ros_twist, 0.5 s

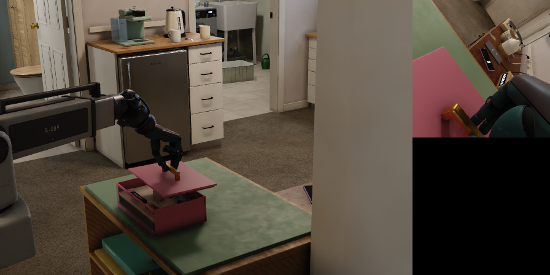R 668 141 959, -3 -24 -97, 99 -16 1, 10, tips 16 35 122, 23 60 122, 6 59 123, -8 29 64, -17 31 57. Base. Camera -325 -1131 1554, 64 71 -30, 74 -67 -3

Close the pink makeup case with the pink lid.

twist: {linear: {x: -0.057, y: 0.017, z: -0.018}, angular: {x: 0.00, y: 0.00, z: 0.00}}
gripper: {position: 0.000}
thumb: {thumb_x: 0.000, thumb_y: 0.000, thumb_z: 0.000}
index: {index_x: 0.000, index_y: 0.000, index_z: 0.000}
middle: {middle_x: 0.000, middle_y: 0.000, middle_z: 0.000}
ring: {ring_x: 0.000, ring_y: 0.000, ring_z: 0.000}
little: {little_x: 0.000, little_y: 0.000, little_z: 0.000}
cmd_vel: {linear: {x: 0.000, y: 0.000}, angular: {z: 0.000}}
